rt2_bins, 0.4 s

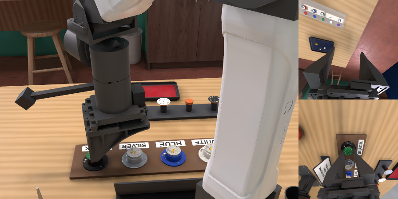R 277 -123 833, 0 0 -100, 99 14 0, 28. L 395 296 913, 3 0 -100, -4 100 0, 75. Camera -127 -162 1194, 83 -12 -54, -15 -99 -1

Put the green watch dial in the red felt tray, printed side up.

0 128 128 131 128 128 128 167 128 128 128 128 128 128 0
